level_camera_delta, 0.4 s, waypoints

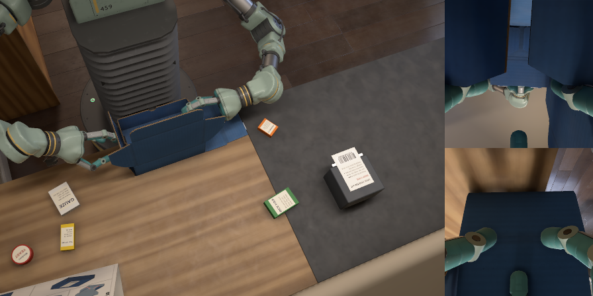R -245 1084 460, 68 68 27, -1 -37 93, 48, tips 0 -32 147, 28 16 147, -28 16 146. L -23 1087 556, -92 16 -36, 39 52 -76, 68, tips 0 42 147, 36 -20 147, -37 -21 147. Base. Camera 2024, 6 92 39, 100 -6 0

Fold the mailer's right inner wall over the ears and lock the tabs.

R536538514510500477500t500500500i501500500m499500500 L497517500498500501521t500506501i530504496m499500501 B500500500
